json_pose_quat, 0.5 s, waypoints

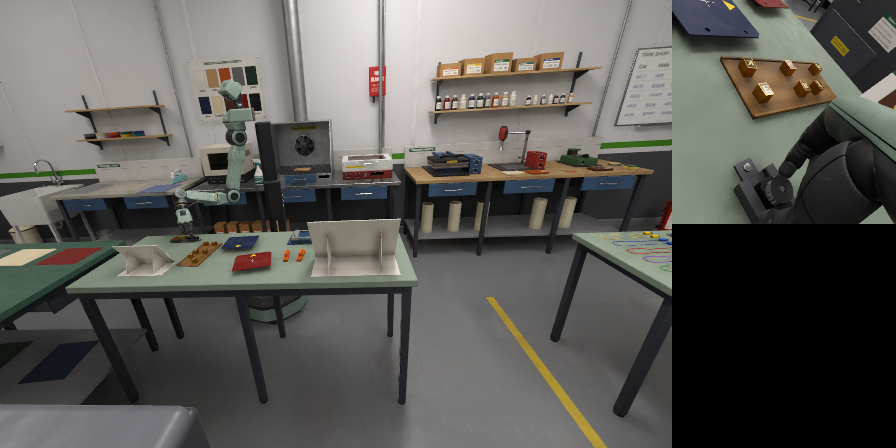R 407 352 47, 0 0 -100, -27 96 0, 22, tips 19 28 149, 20 85 150, 8 52 89, -13 48 80. Base. Camera -247 2131 730, -15 -91 -38, -98 18 -6
{"arm": {"position": [0.407, 0.352, 0.047], "rotation": [0.001, 0.134, -0.991, 0.001], "gripper": 0.022, "thumb": [0.019, 0.028, 0.149], "index": [0.020, 0.085, 0.150], "middle": [0.008, 0.052, 0.089], "ring": [-0.013, 0.048, 0.080]}, "base": [0.000, 0.000, 0.000]}

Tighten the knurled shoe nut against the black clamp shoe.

{"arm": {"position": [0.406, 0.356, 0.044], "rotation": [0.000, 0.133, -0.991, -0.001], "gripper": 0.021, "index": [0.020, 0.084, 0.150]}}
